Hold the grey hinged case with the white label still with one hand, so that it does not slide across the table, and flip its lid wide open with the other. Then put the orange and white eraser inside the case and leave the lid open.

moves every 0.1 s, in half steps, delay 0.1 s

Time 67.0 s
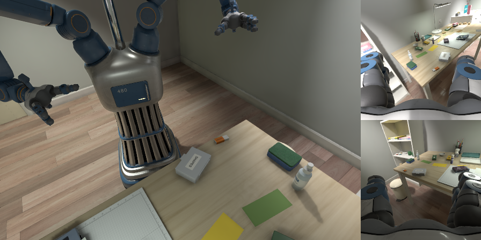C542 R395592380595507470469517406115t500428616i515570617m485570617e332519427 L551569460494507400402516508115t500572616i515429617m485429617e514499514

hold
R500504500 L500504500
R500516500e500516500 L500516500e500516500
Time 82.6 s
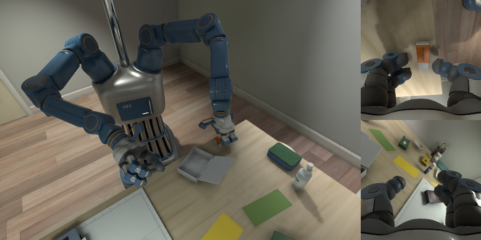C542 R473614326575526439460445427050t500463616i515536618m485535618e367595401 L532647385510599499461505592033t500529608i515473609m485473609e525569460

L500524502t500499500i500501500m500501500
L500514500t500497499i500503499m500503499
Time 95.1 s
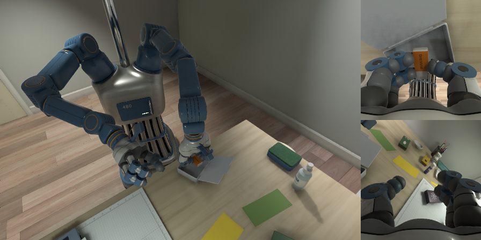C542 R473614326575526439460445427050t500463616i515536618m485535618e367595401 L505641355502600502417503444017t500521607i515481609m485481609e490581431

L502514500500486500500
L502522502500484500500
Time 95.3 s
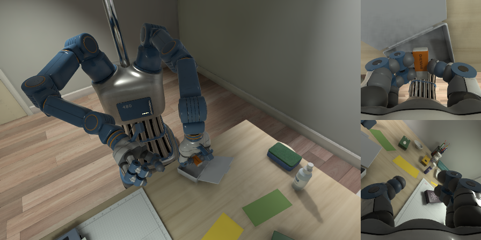C542 R473614326575526439460445427050t500463616i515536618m485535618e367595401 L505641355502600502418503443017t500521607i515481609m485481609e490582431

L502524502500486500500
L502528502500490500500
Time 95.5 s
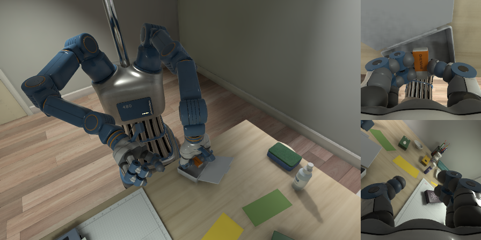C542 R473614326575526439460445427050t500463616i515536618m485535618e367595401 L505644356502600502422503438017t500521607i515481609m485481609e490583431

L500528500500492500500
L500518500
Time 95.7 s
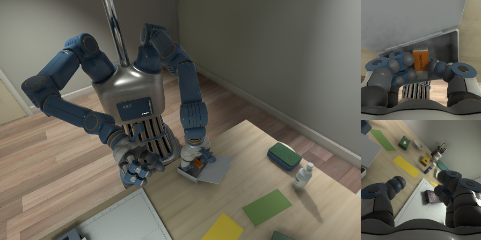C542 R473614326575526439460445427050t500463616i515536618m485535618e367595401 L505647356502600502424503435017t500521607i515481609m485481609e490585430

hold
L500500502
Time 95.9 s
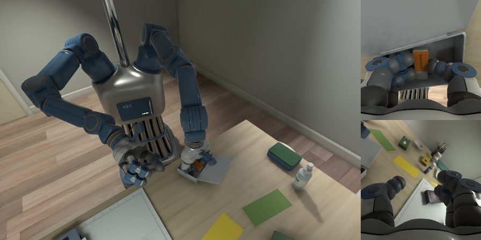C542 R473614326575526439460445427050t500463616i515536618m485535618e367595401 L505649356502600502426503433017t500521607i515481609m485481609e489587430

hold
hold
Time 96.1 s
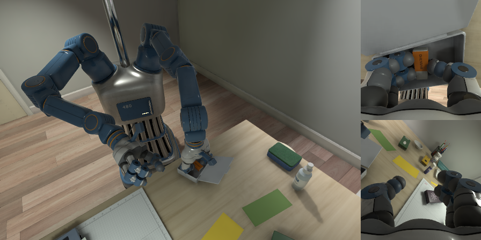C542 R473614326575526439460445427050t500463616i515536618m485535618e367595401 L505649356502600502426503433017t500521607i515481609m485481609e489587430

L500498500t500498499i500502499m500502499
L500494500t500499500i500501500m500501500
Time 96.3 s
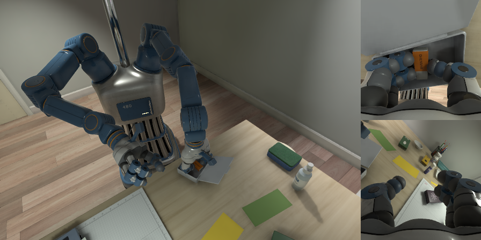C542 R473614326575526439460445427050t500463616i515536618m485535618e367595401 L505649356502600502426503433017t500521607i515481609m485481609e489587430

L500486502t500501500i500499500m500499500
L500478502t500501500
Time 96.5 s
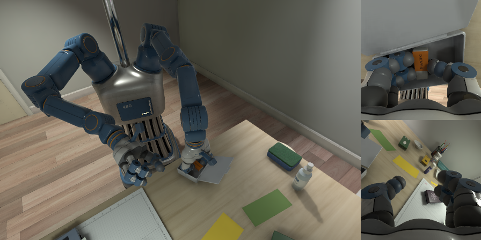C542 R473614326575526439460445427050t500463616i515536618m485535618e367595401 L505649356502600502426503433018t500521608i515481609m485481610e489587430

L500472502t500502500i500498500m500498500
L500466502498500500500t500503500i500497500m500497500
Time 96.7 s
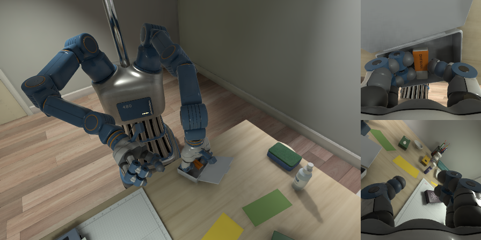C542 R473614326575526439460445427050t500463616i515536618m485535618e367595401 L505647356502600502426503433019t500522608i515480610m485480610e490585430

L498454508494500499500t500506500i500494500m500493500
L498446518490500498500t500511500i500489500m500488500
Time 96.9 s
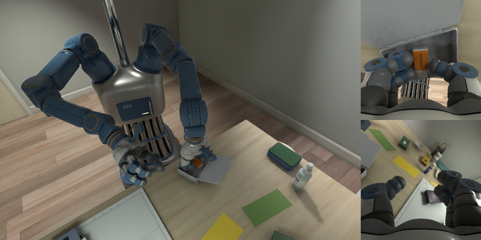C542 R473614326575526439460445427050t500463616i515536618m485535618e367595401 L505643356502600502426503433022t500523608i515479610m485479610e491582431

L496444528484500499500t500515503i500484502m500484502
L495448536480500498500t500514504i500484504m500485504
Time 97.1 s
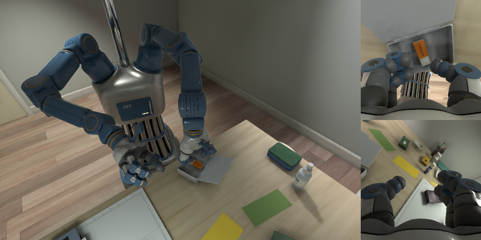C542 R473614326575526439460445427050t500463616i515536618m485535618e367595401 L505637357503600498426501433030t500528608i515475610m485475610e498574435

L492450541478500498500m500489503e553410570
L490452541478500498500
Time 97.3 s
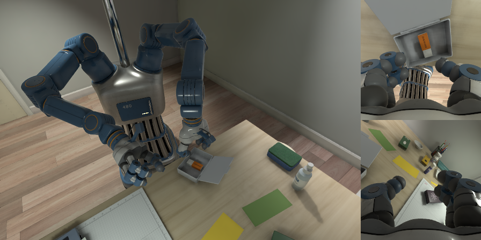C542 R473614326575526439460445427050t500463616i515536618m485535618e367595401 L504632361504599490426497433048t500537610i515466611m485466612e506565443

L492458537482500496500
L494470529486500497500
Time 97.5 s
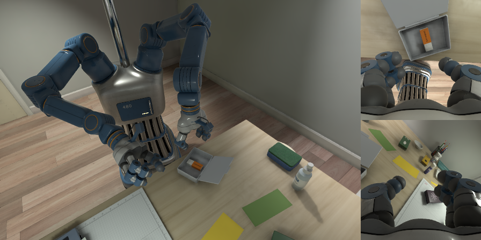C542 R473614326575526439460445427050t500463616i515536618m485535618e367595401 L504626365506598482426492433058t500541612i515461613m485461613e510555450

L496482518492500500500
L498492508
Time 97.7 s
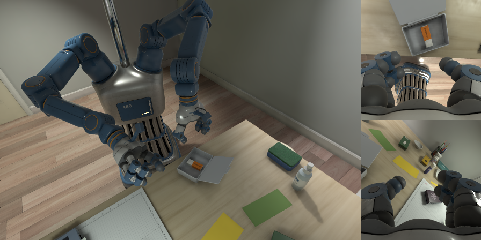C542 R473614326575526439460445427050t500463616i515536618m485535618e367595401 L503623369507597476426489434059t500541612i515460613m485460613e512550455

L498498502500502500500
hold
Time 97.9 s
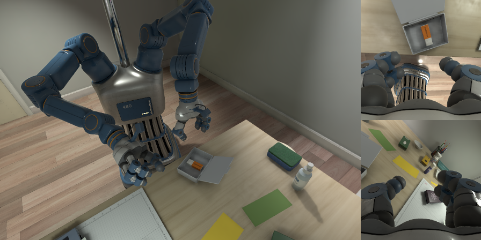C542 R473614326575526439460445427050t500463616i515536618m485535618e367595401 L503622370506597475426488434059t500541612i515460613m485460613e512548457

hold
hold
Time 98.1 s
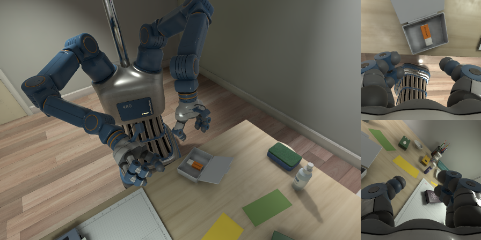C542 R473614326575526439460445427050t500463616i515536618m485535618e367595401 L503622369507597475425488435059t500542612i515459613m485460613e512548457

hold
hold
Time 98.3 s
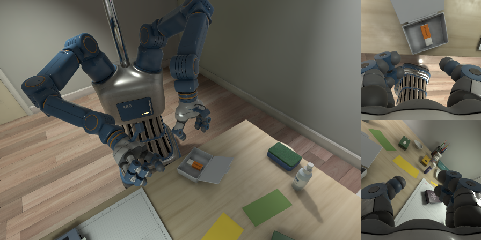C542 R473614326575526439460445427050t500463616i515536618m485535618e367595401 L503622370507597475425488435059t500542612i515459613m485460613e512548457

hold
hold
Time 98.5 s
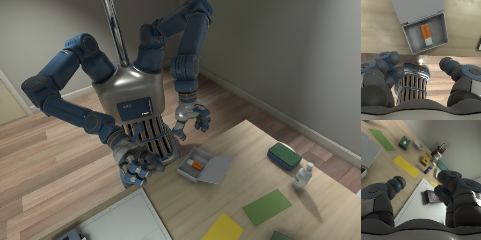C542 R473614326575526439460445427050t500463616i515536618m485535618e367595401 L503622369506597475425488435059t500542612i515459613m485460613e512549457

hold
hold
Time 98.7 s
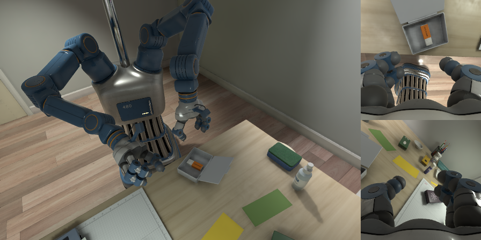C542 R473614326575526439460445427050t500463616i515536618m485535618e367595401 L503622369506597475425488435059t500542612i515459613m485460613e512549457

done
